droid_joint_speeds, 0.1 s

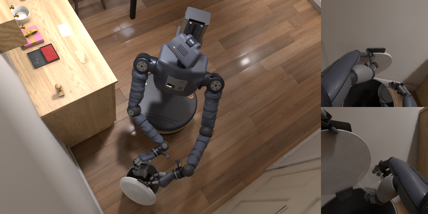R joints 38 1 -70 64 -48 -97 143, 632 -74 433, 84 -18 -51, 15 -82 55, 56, tips 16 9 124, 21 80 125, 4 81 125, -12 79 122, -27 76 109. L joints 44 12 -26 70 75 -55 3, 661 -3 554, -13 -77 -63, -92 33 -22, 0, tips 33 -79 94, 28 -110 122, 5 -40 64, -10 -38 59, -22 -38 54. Torso joints 294. Camera 867 -145 2071, -40 6 -92, -21 97 15

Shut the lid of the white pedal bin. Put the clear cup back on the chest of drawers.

[-0.28, -0.13, -0.03, 0.53, -0.07, -0.63, 0.24, 0.57, 0.000, 0.000, 0.000, 0.000, 0.000, 0.000, 0.000, 0.000, 0.000, 0.000, 0.000, 0.000, 0.000, 0.000, 0.000, -0.36, 0.18, 0.03, 0.47, -0.03, 0.03, 0.10, 1.00, 0.000, 0.000, 0.000, 0.000, 0.000, 0.000, 0.000, 0.000, 0.000, 0.000, 0.000, 0.000, 0.000, 0.000, 0.000, -0.004]
